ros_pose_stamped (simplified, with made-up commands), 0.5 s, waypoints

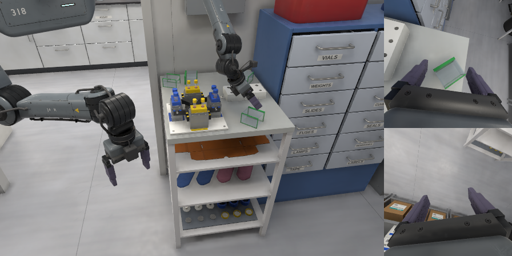R 463 14 132, 0 0 -100, 0 100 0, 94. L 383 634 108, 27 55 -79, 89 -45 0, 94. Base. Camera 1000 -174 679, -64 49 -59, 62 79 -1
right_pose: {position: {x: 0.4626, y: 0.0144, z: 0.1318}, orientation: {x: 0.000, y: -1.000, z: 0.000, w: 0.000}}
right_gripper: {position: 0.0940}
left_pose: {position: {x: 0.3834, y: 0.6337, z: 0.1083}, orientation: {x: -0.804, y: -0.497, z: -0.277, w: 0.174}}
left_gripper: {position: 0.0940}
base: {forward: 0.0000, left: 0.0000, turn_left: 0.000}

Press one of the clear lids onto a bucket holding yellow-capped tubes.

right_pose: {position: {x: 0.4628, y: 0.0143, z: 0.1323}, orientation: {x: 0.000, y: -1.000, z: 0.000, w: 0.000}}
left_pose: {position: {x: 0.3928, y: 0.6377, z: 0.1008}, orientation: {x: -0.578, y: -0.703, z: -0.263, w: 0.319}}
base: {forward: 0.0001, left: 0.0000, turn_left: 0.000}
